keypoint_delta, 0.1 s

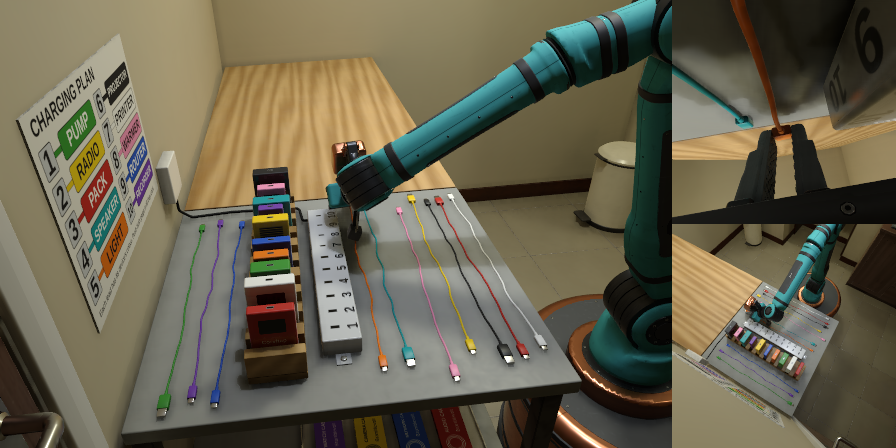R 5 567 1010, -13 59 80, -98 3 -18, 15. Base. Camera 1399, -2 53 85, 100 4 0

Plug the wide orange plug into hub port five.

R496453482485501497517507497 B500500500
